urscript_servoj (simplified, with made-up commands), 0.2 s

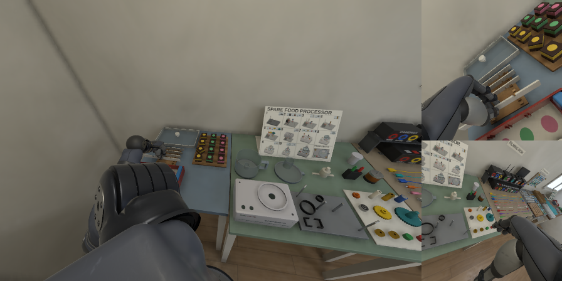R joints 82 41 -59 113 -121 100 -120, 542 -154 352, 0 0 -100, 100 0 0, 96, tips 15 -12 123, 21 106 124, 4 106 125, -13 107 122, -28 104 102. L joints -32 19 69 110 41 -72 -3, 187 653 80, 2 2 -100, -70 -72 -3, 0, tips 15 -40 124, 25 -52 125, 6 -53 125, -10 -41 57, -22 -41 52. Torso joints 761. Base. Head 54 41. Camera 100 69 660, 44 61 -66, 81 -59 0
right: servoj([1.4239, 0.7141, -1.0384, 1.9753, -2.1176, 1.7420, -2.0888])
right: rq_move(0)
right: set_thumb([0.015, -0.012, 0.123])
right: set_index([0.021, 0.106, 0.124])
right: set_middle([0.004, 0.106, 0.125])
right: set_ring([-0.013, 0.107, 0.122])
right: set_little([-0.028, 0.104, 0.102])
left: servoj([-0.5505, 0.3384, 1.2050, 1.9273, 0.7207, -1.2599, -0.0579])
left: rq_move(255)
left: set_thumb([0.015, -0.040, 0.124])
left: set_index([0.025, -0.052, 0.125])
left: set_middle([0.006, -0.053, 0.125])
left: set_ring([-0.010, -0.041, 0.057])
left: set_little([-0.022, -0.041, 0.052])
set_torso([0.761])
set_base([0.000, 0.000, 0.0000])
set_head([0.9456, 0.7222])

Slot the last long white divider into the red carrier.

right: servoj([1.4237, 0.7137, -1.0386, 1.9743, -2.1181, 1.7413, -2.0891])
left: servoj([-0.6234, 0.2114, 1.2615, 2.0547, 0.7658, -1.2479, -0.0888])
left: set_thumb([0.017, -0.056, 0.117])
left: set_index([0.022, -0.043, 0.121])
left: set_middle([0.005, -0.045, 0.121])
left: set_ring([-0.010, -0.042, 0.056])
left: set_little([-0.021, -0.041, 0.052])
set_base([0.000, 0.000, -0.0004])
set_head([0.9446, 0.7222])
